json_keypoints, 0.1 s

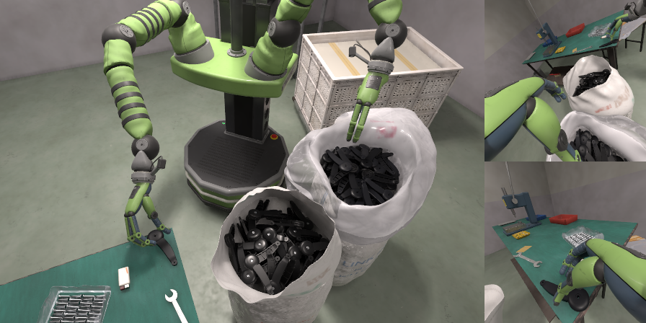R 866 148 767, 26 60 -75, 96 -27 11, 39, tips 15 14 147, 23 68 144, 6 68 143. L 396 571 944, 0 0 -100, -100 0 0, 118, tips 15 27 141, 23 -110 144, 6 -110 144. Camera 1173 529 1520, -63 -26 -73, -38 92 0
{"right": {"points": [834.4, 75.8, 857.3, 837.6, 156.5, 763.7, 894.1, 140.2, 770.4], "thumb": [14.6, 13.8, 146.7], "index": [23.2, 67.8, 143.7], "middle": [6.0, 68.2, 143.4]}, "left": {"points": [396.5, 571.5, 1063.6, 327.2, 571.4, 943.7, 465.3, 571.5, 943.4], "thumb": [15.1, 27.5, 140.9], "index": [23.1, -110.2, 143.8], "middle": [6.1, -110.3, 143.7]}}

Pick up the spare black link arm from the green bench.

{"right": {"points": [835.3, 76.6, 856.5, 838.7, 157.5, 763.1, 895.2, 141.3, 769.9], "thumb": [14.5, 13.7, 146.7], "index": [22.8, 67.7, 143.4], "middle": [6.0, 68.1, 143.3]}, "left": {"points": [396.2, 571.4, 1063.6, 327.1, 571.3, 943.7, 465.2, 571.4, 943.5]}}
